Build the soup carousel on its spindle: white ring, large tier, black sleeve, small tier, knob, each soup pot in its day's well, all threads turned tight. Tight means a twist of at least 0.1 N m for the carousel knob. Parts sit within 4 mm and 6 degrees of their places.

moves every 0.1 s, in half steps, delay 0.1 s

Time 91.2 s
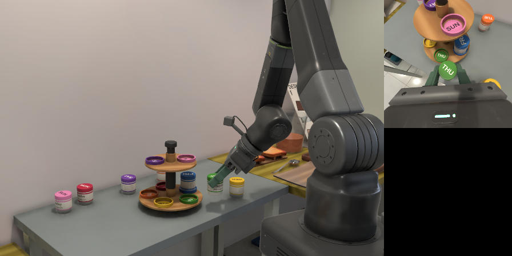C514 R515601527435574517525500597041e558463515

R472496475500510500500
R483500492
hold
hold
hold
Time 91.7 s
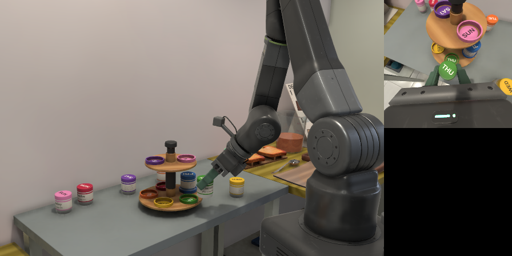C514 R509599520437575522533500594041e553462511

R485502510501500502500
R468508521
R457512529
R458512528
R468512521
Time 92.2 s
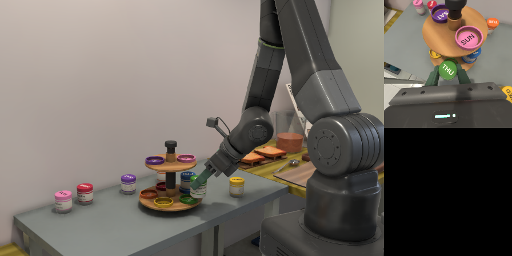C514 R503601524437574522533500594041e549464512

R482512512
R493516504
R501520502
R505514504
R504504507
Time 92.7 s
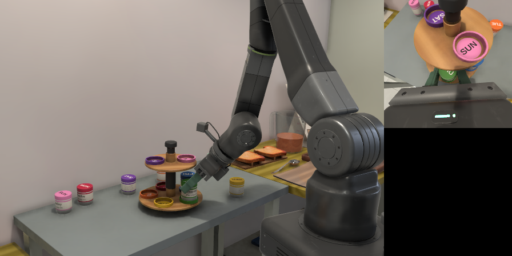C514 R498606528437574522533500594041e544468517

R504498507500494500500
R506498508500490500500
R506498513500484500500
R508498516500478500500
R507498522500474500500
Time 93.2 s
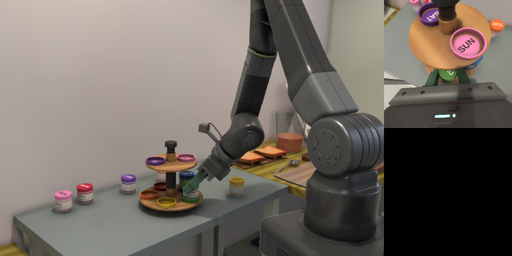C514 R499606530435574517526500597041e546469518

R505500526500470500500
R502500528500466500500
R500500529502464499500
R497498528503464501500
R496498527501466502500
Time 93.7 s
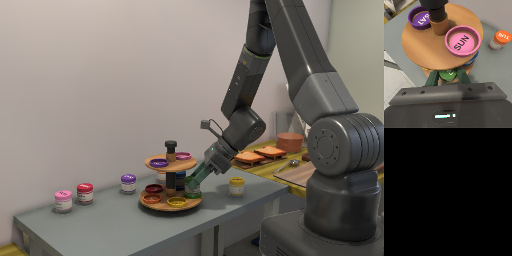C514 R500606537433574498497501600041e547470521

R494500521500472500500
R494500516502476499500
R492498513502482499500
R494498509500486500500
hold
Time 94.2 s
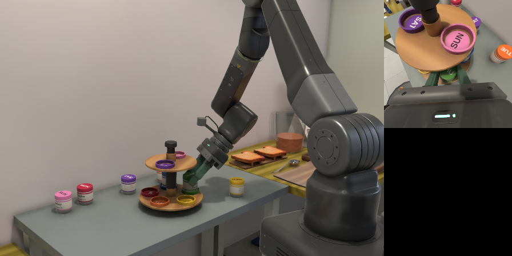C514 R498606543436574481472500596041e545473524

R502500499
R502500496
hold
hold
hold
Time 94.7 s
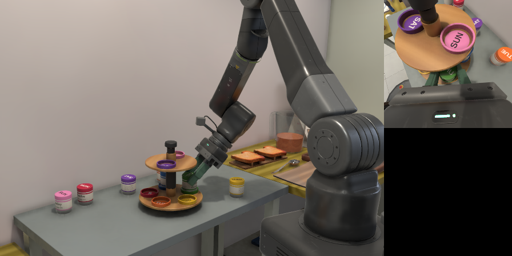C514 R498606543436574479469500595041e544474524

R501500497500500500515
hold
hold
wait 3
R506492501
R518480505
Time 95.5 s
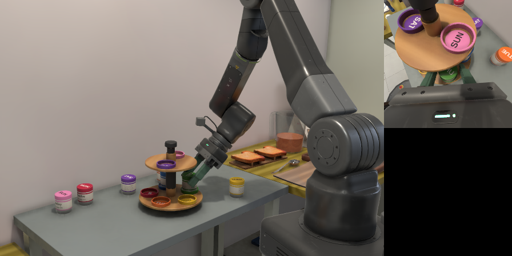C514 R498606543436574479469500595056e544474524

R530470506500506500500
R542466506500512500500
R555466507500520500500
R569470510500528500500
R575480513500534500500
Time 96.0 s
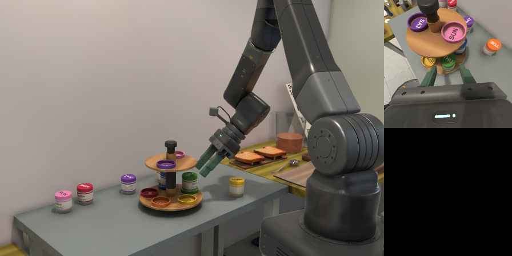C514 R509599545434574486480501598056e552468520

R576494514502536499500
R572506515500534500500
R569514517500534500500
R564522520500534500500
R556526520500530500500
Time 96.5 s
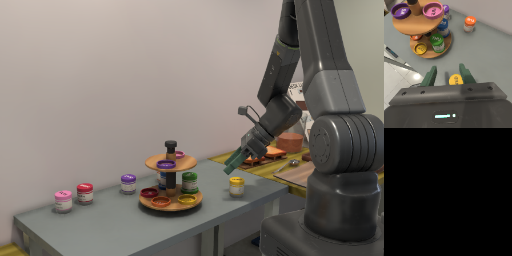C514 R528599550433574508513500599056e566464520

R543528517500524500500
R525524512502516499500
R513518506502510499500
R506508501500504500500
hold
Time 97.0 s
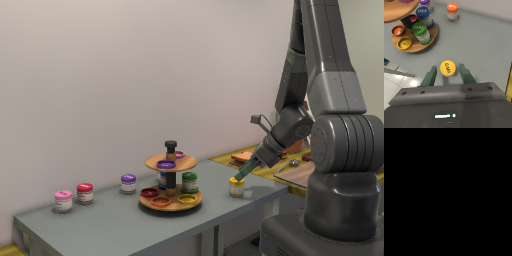C514 R537606554436574520529500596056e573468527

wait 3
R499498498
R498498497
R498498497
hold
hold
R496510501500500500494
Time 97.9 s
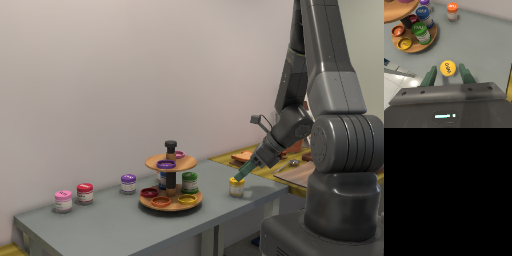C514 R536605554436574519529500596056e573469527

R491522501
R488528501
R490526499
R493522500
R494518502502500499500
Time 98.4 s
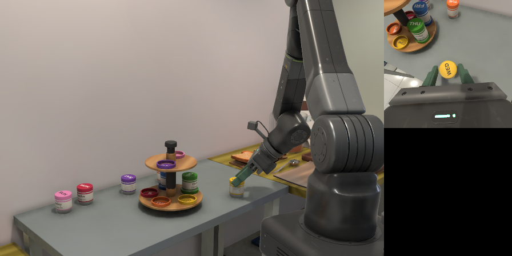C514 R534611554436574519529500596050e572473532

hold
R499502498
hold
hold
R501498497500500500496
hold
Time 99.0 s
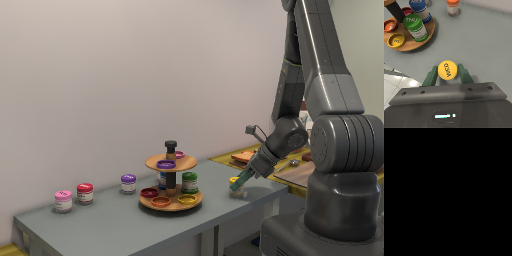C514 R533613554436574520529500596050e571475535

hold
R499498498500500500496
hold
R501500497500500500496
R501500497
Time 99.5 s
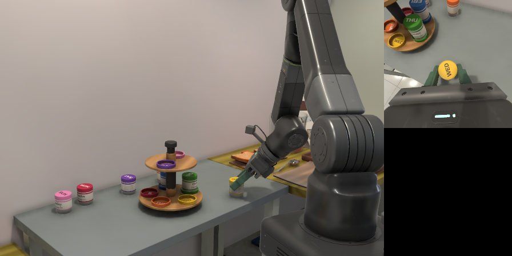C514 R533613554436574519529500596042e571475534

R501498497500500500496
R499492498
R499480498500500500506
R497474492
R492476481500502500500
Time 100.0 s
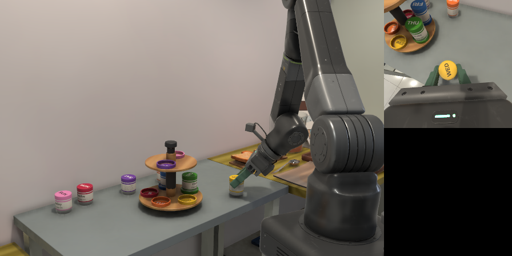C514 R533611554436574519529500596041e571474533

R482478466500506500506
R471478445500508500500
R460476428500510500500
R450476418500512500500
R447476415501512502500
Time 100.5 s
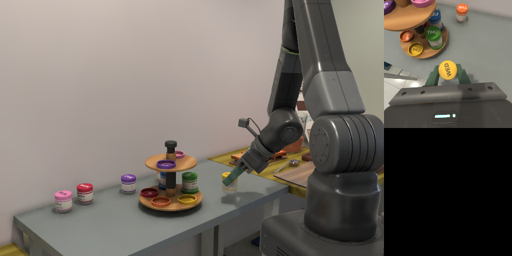C514 R526605541438575524536500593040e567467524

R442476416499510503500
R444478422498508501500
R445482428
R454488444501502502500
R464494467501502502500
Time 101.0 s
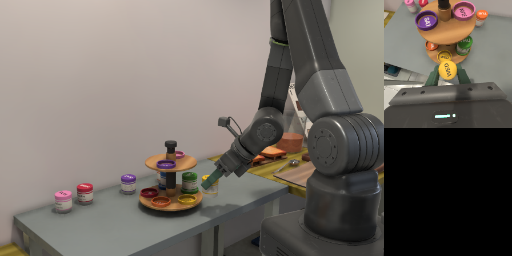C514 R511600521440575528543500590040e555462513

R477496484
R490498492
hold
hold
hold
hold
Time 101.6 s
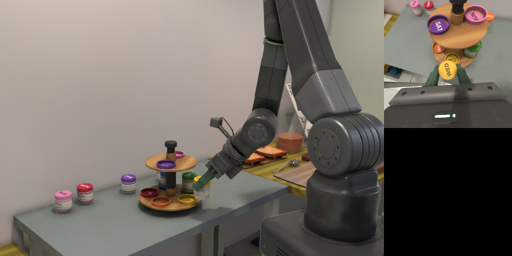C514 R507599518440574529543500590040e550462511

R503500501
hold
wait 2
R486504512
R470508527500502500500
R460510534
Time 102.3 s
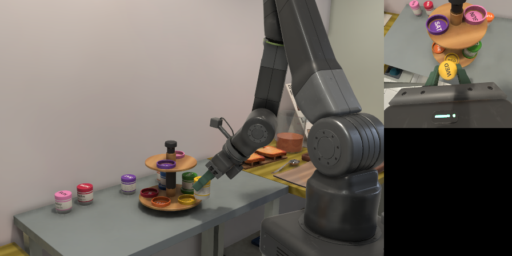C514 R506600519440574529543500590040e549463511

R462510533500502500500
R471512524
R483514514
R493518507
R499520503
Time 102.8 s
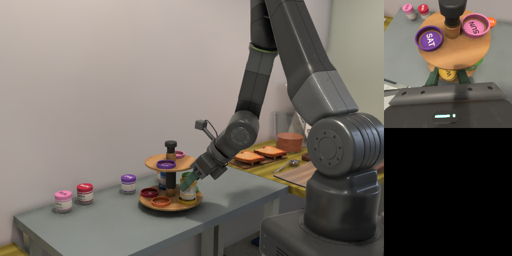C514 R497603526440575530545500590040e544466513

R504514502
R507502503
R508498504500494500500
R507498507500488500500
R508498512500482500500
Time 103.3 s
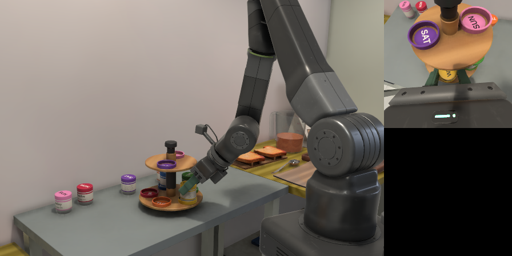C514 R498606527440574529543500590040e543469517

R509498513500478500500
R509500518500472500500
R510500522500466500500
R508498526502464499500
R506498527502462499500
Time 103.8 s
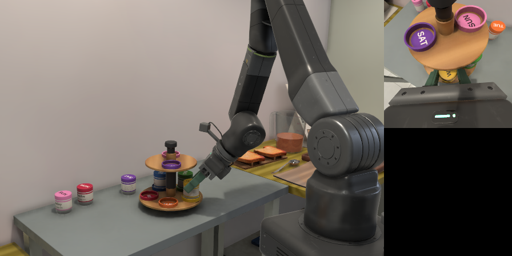C514 R500606532434574513521501598040e546469518

R502500525502462499500
R499500524500462500500
R495500525500462500500
R493498526502462499500
R491498523502462499500
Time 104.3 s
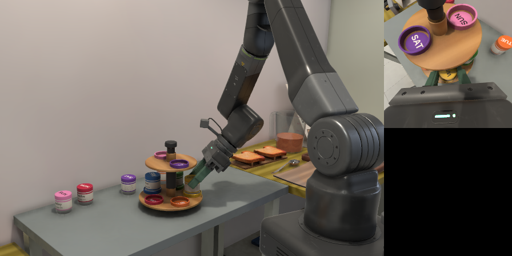C514 R500606539434574490486501599040e546471522

R489500519500464500500
R488500518501470502500
R490498514501474502500
R491498508502480499500
R493500504502486499500
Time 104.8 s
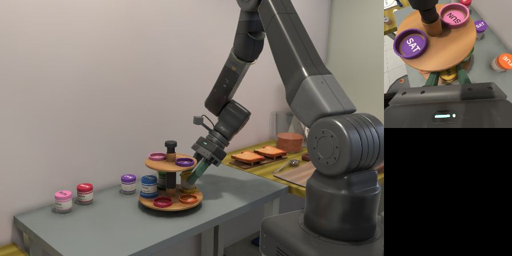C514 R497606545440574470456500590040e543476526

R498500501501492502500
R502500499
R502500496500500500500
R501500497
hold
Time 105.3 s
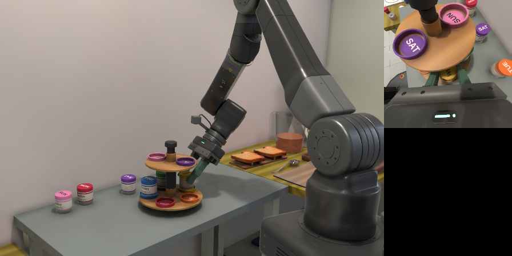C514 R496606545442574467450500587040e542477527

hold
R502500499500500500515
hold
hold
hold
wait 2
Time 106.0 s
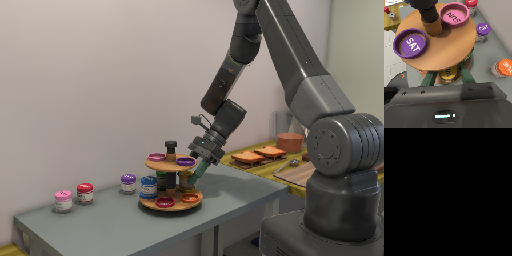C514 R496606545442574466450500587055e542477527

R506490501500502500500
R517476508500504500500
R528466517500510500500
R535462527499518503500
R534462540499524503500
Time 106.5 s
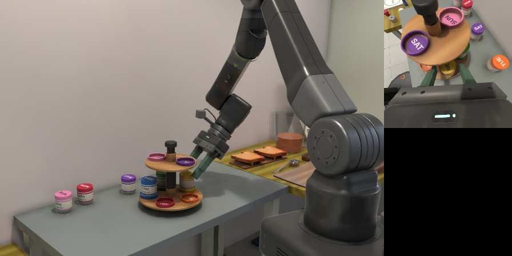C514 R500601548440574470455500589055e545474525

R525466553499528503500
R505476562499530503500
R484490566499532503500
R459502568499534503500
R439512567499536503500
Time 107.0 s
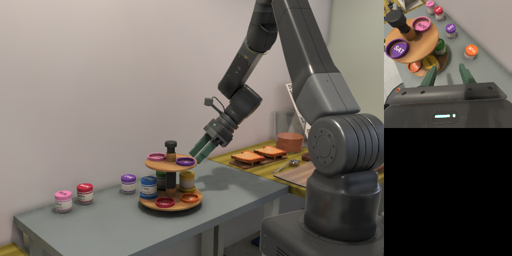C514 R502596564432572486480500598055e552471525

R425522561499536503500
R420532553501536502500
R428536540501530502500
R447534525501520502500
R470524513501512502500
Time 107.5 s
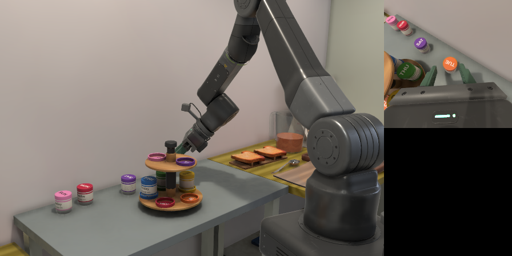C514 R483603578430571506510501599055e542479529

R486510504
hold
hold
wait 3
R502496496
hold
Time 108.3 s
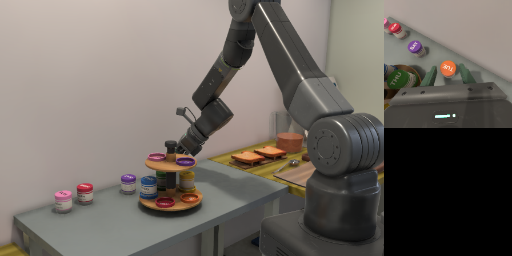C514 R480606580430571509514501599055e539482530

hold
hold
R496512501502500499494
R491522501
R488526501
R491526501
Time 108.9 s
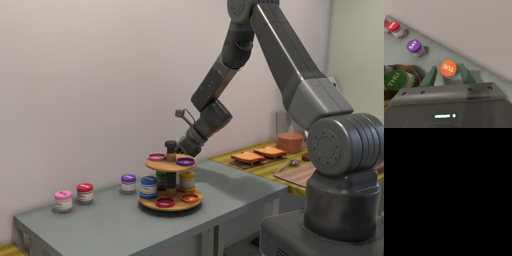C514 R479608580430571510514500599052e538483531

R491522501
R493518500
R497510499
hold
hold
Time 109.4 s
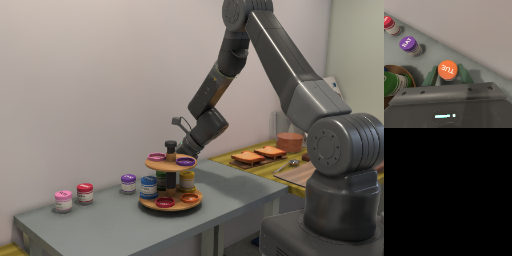C514 R477613580430571510514500599049e536488534

hold
R501498497500500500496
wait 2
R502498499500500500496
hold
R500498500500500500496
